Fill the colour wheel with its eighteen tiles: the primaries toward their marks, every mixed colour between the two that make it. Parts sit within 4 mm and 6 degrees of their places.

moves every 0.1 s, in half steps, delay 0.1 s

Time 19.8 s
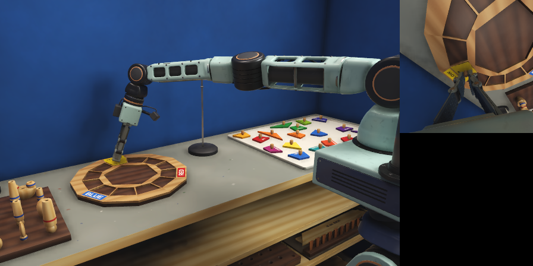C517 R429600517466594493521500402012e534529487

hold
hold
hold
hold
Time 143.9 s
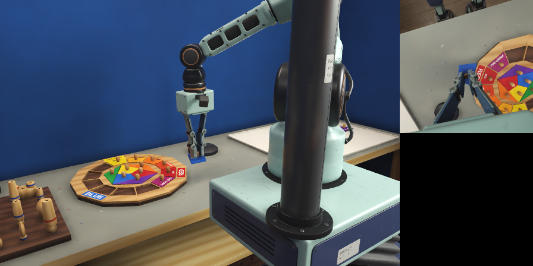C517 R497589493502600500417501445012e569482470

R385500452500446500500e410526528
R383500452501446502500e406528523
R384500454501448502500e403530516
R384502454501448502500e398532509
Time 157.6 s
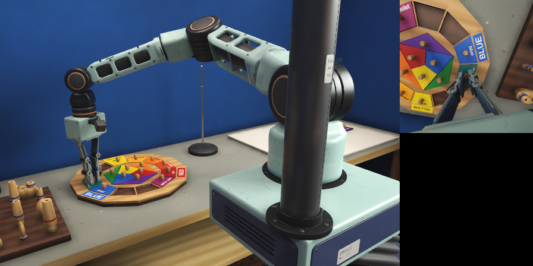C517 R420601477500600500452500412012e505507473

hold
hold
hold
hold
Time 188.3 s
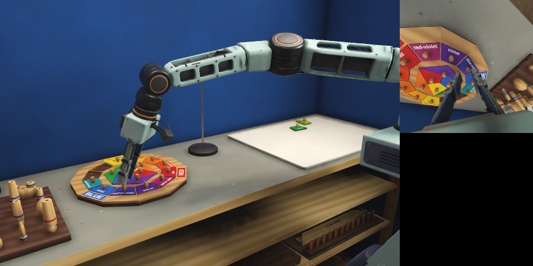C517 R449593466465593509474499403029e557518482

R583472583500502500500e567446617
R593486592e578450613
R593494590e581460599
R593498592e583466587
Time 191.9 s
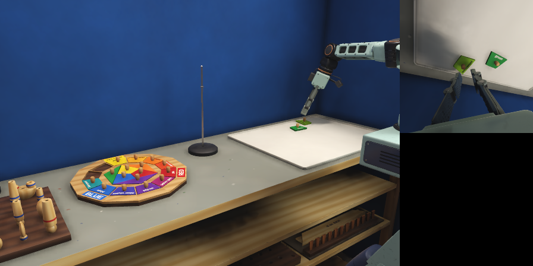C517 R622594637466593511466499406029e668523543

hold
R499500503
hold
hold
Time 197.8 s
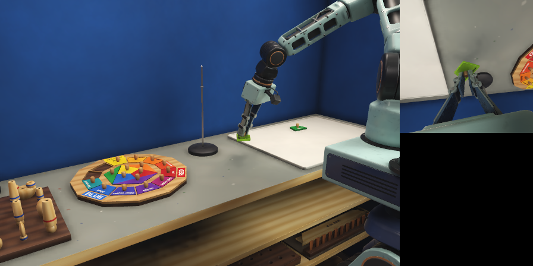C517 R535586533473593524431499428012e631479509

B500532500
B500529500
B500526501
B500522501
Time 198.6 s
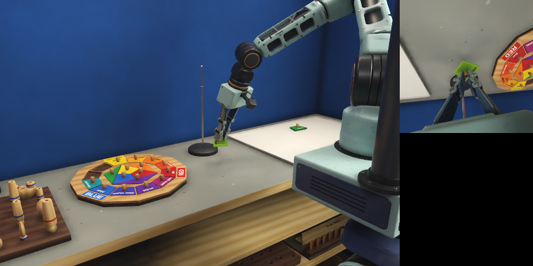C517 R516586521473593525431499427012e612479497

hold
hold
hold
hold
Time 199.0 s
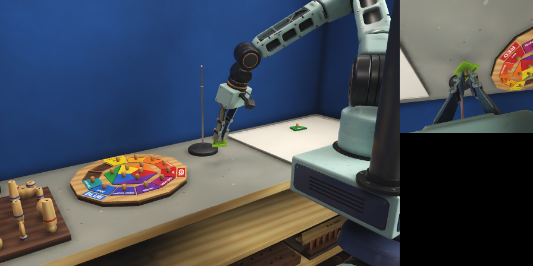C517 R515586521473593524431499427012e611479497

R486500497500502500500
R468500496500504500500
R438500491500510500500
R412500486500514500500e411512521
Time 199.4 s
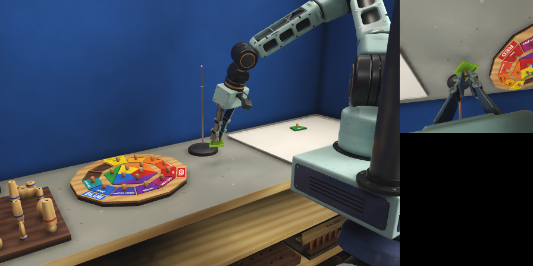C517 R512586520474593525430499429012e608479498

R389500482500514500500e390520521
R378500481500514500500e379524515
R371500479501516502500e372528504
R371500479503516501500e375532495
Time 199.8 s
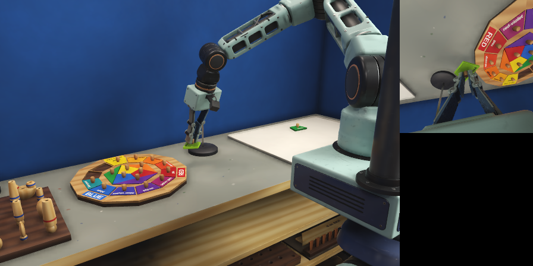C517 R489586517477594527423499437012e584483502

R369500480503516501500e376538486
R371500481501516502500e380540475
R371500479501516502500e380544465
R371502479503516501500e382550453
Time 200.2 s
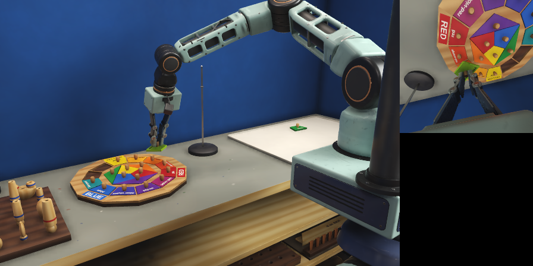C517 R464586513480594529416499445012e556491499

R373506480503514503500e384558443
R377512483502512504500e389564433
R398522488502510504500e403562431
R420530489503508503500e424562436
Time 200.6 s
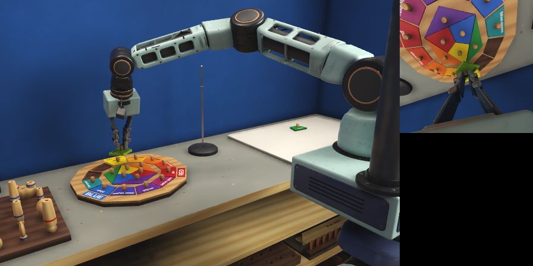C517 R432587507484594531410499457012e530505486

R450530494503504503500
R472528501
R489522505501500502500
R495516504
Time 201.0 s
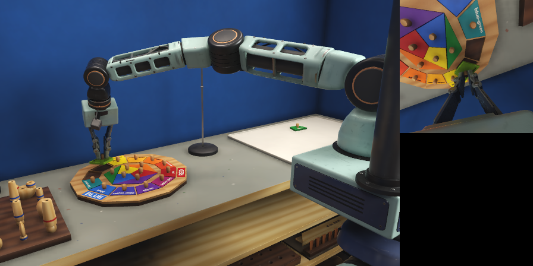C517 R420593505485593533408499461012e517516475

hold
R500502500
hold
hold
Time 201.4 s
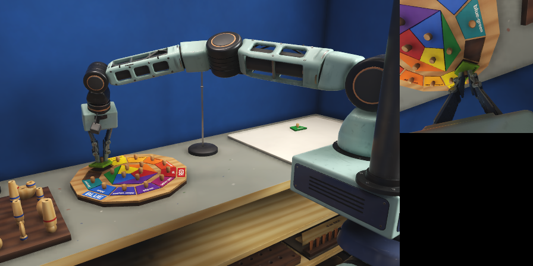C517 R419596505484593533408498461012e517517474

R499508503
R497516503502500499500
R498518501
R500512500
R500510500
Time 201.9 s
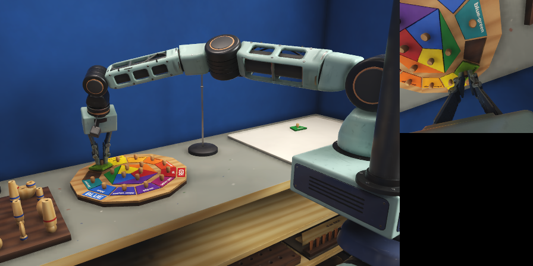C517 R419598506485593534408499461012e516519473

R500508500
hold
R500502500
hold
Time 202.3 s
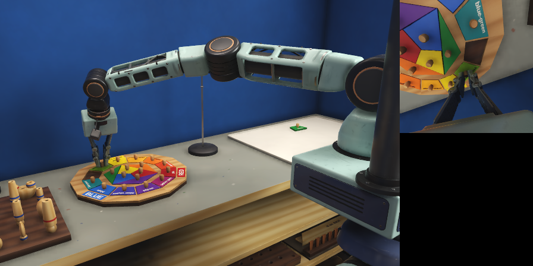C517 R419600506485593534408499461012e516520473

hold
R500500500500500500517
hold
hold
hold
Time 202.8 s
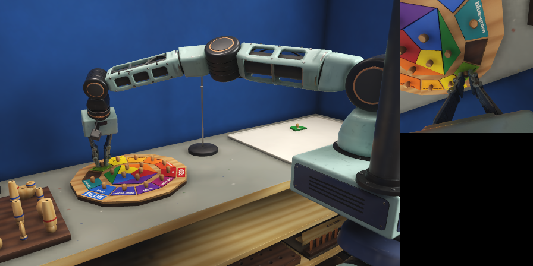C517 R419600506485593534408499461019e516520473

hold
hold
R500486500
R504472500
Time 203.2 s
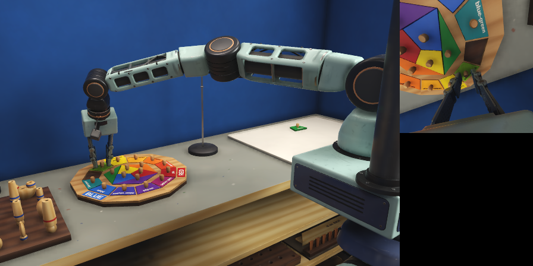C517 R419600506485593534408499461029e516520473

R523456499
R552448500
R586454504e581426571
R613470506e600426576
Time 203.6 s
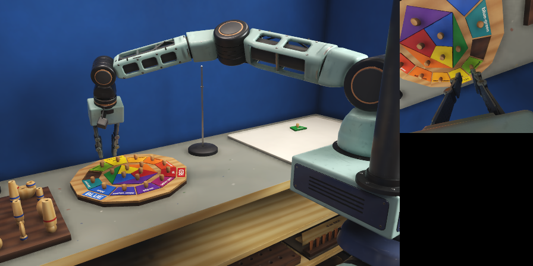C517 R427590506484593534408499461029e522510479

R625486510497500499500e604430566
R626492513e604438553
R625498520497500497500e602450543
R625500525e602456534
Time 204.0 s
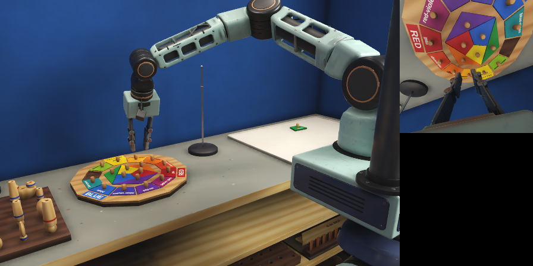C517 R454587508484593534408499460029e544494493

R622500530497500497500e604460527
R621500537e603464521
R619500544497498497500e605468514
R617500548e604474507
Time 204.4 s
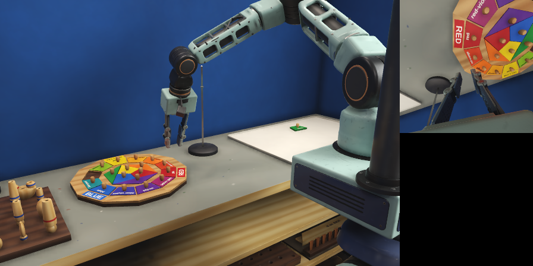C517 R481587516485593533409499460029e567485499

R616500552e604478501
R611500554e598484497
R608500560e597488493
R605500563497498499500e591494489
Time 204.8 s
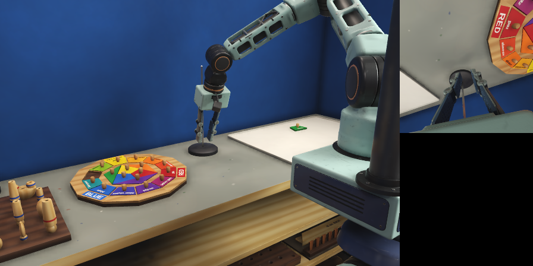C517 R503587526485594532409499459029e591480500

R604502566e587500486
R604502570e581506487
R601500573499500498500e576510486
R600500576e570516487
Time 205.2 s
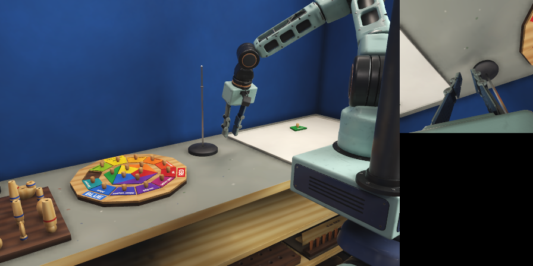C517 R529587542485594530409499458029e611480497

R596500577e565522489
R595500580e559526491
R595500580499498498500e552532494
R594500583e544536497
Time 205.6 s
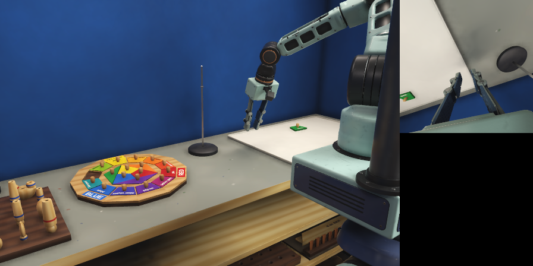C517 R551587560485594530409499458029e626484495

R592500583e537538500
R590502584e529540503
R591502586501498497500e521544509
R592500588e515546511
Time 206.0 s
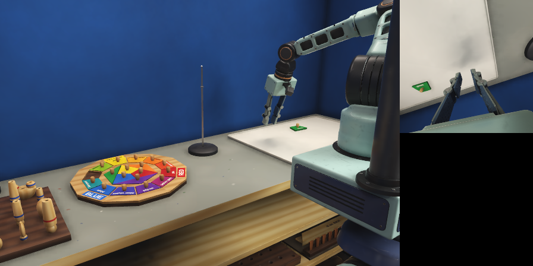C517 R571588578485595529410499457029e635493494

R589500587e506546515
R589502587499500498500e492550523
R587506588e481554527
R587510586e472558531
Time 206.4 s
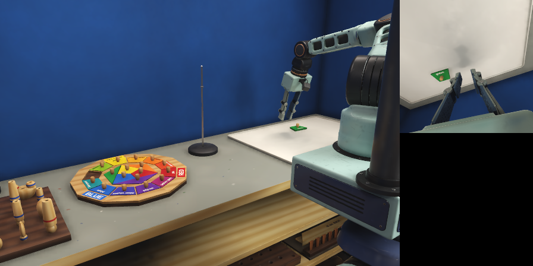C517 R591588597486595527410499456029e636505498

R577518577
R562524561
R538526541
R519522520
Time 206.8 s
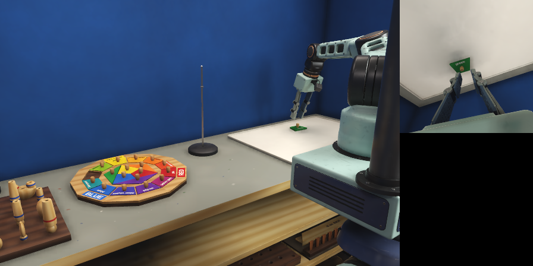C517 R605591611485595527410499456029e627518506

R506512509
R502504504
hold
hold
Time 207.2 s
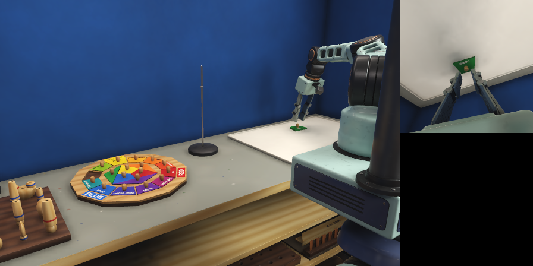C517 R608595614486595528410500456029e625521507

R497514499500498500500
R496530500
R496534500
R498526501
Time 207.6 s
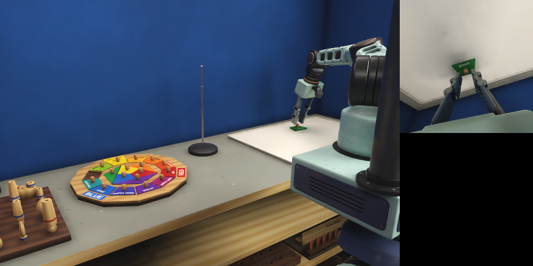C517 R608598614486595527411500455029e624522507

R500514500
hold
hold
R500500500500500500471
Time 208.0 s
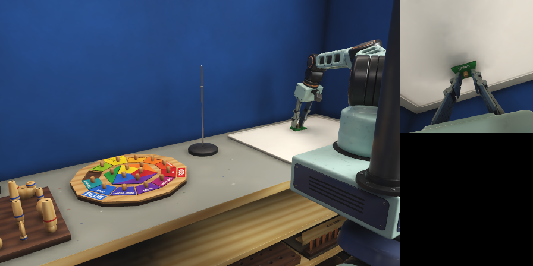C517 R607602614486595528411500455029e624524508

hold
hold
hold
hold
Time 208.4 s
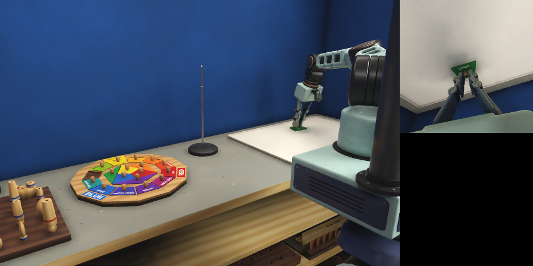C517 R607602614486595528411500455012e624524508

hold
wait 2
R500486500
R497470497500502500500
R487450484500508500500
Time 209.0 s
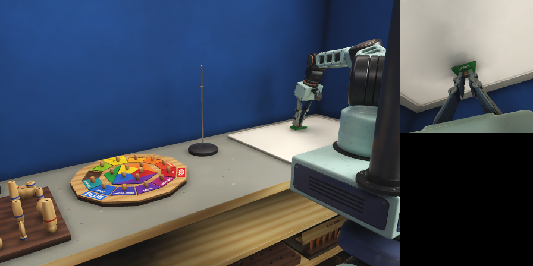C517 R607600614486595528410500455012e624524508

R471438466500514500500e543438472
R454446441500526500500e550424463
R440464421498536501500e537414459
R428480408498542501500e515410464
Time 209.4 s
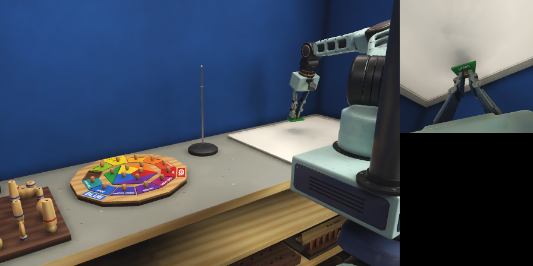C517 R601589607490595530406500466012e632510502

R423490402496544502500e492414471
R423498400496546502500e474420478
R420500399496548502500e457426485
R420500399496548502500e447436491
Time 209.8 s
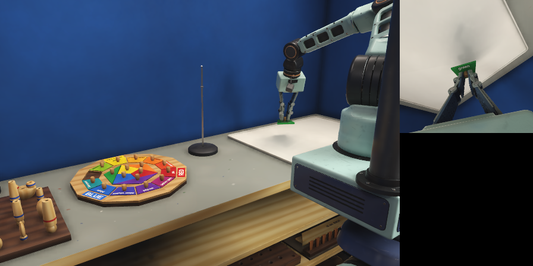C517 R583586583501595532400500504012e632491495

R421500402498548501500e441446494
R429500410497546499500e439458499
R438500422497544499500e441468503
R456500445498536501500
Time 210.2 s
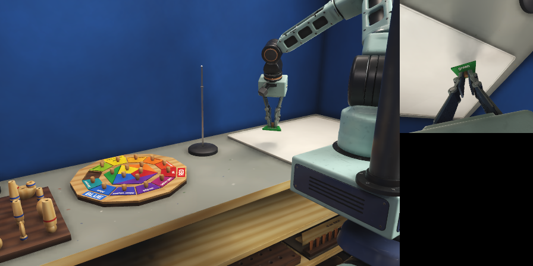C517 R568586564510595530406499534012e619478493

R473500466498524501500
R486500482498514501500
hold
hold
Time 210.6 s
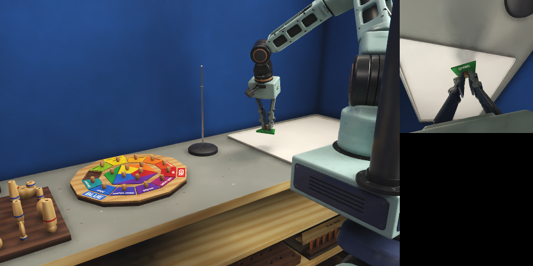C517 R562586555516595526415500553012e612474493

hold
hold
B500501500
B500504500
B500508500
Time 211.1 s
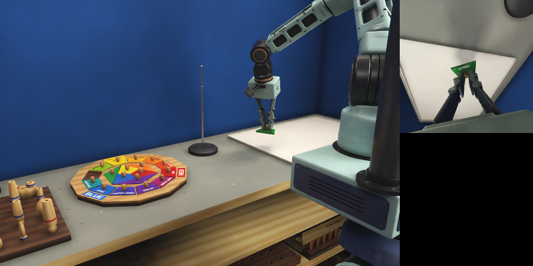C517 R562586555516595526415500553012e612475493

B500512500
B500516500
B500519500
B500522500
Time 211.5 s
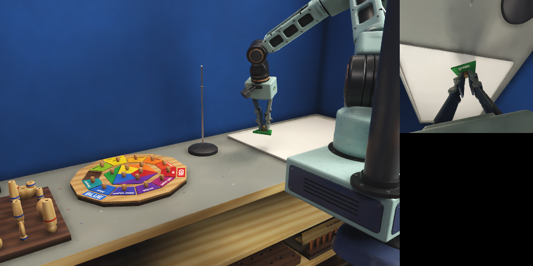C517 R557586553516595526415500553012e608475491

B500525500
B500528500
B500530500
B500532500
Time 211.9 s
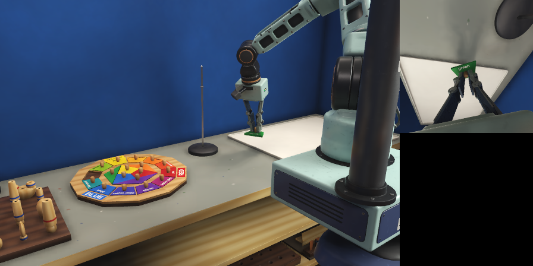C517 R548586547516595526415500552012e598475485

B501533500
B501535500
B500537501
B500538501
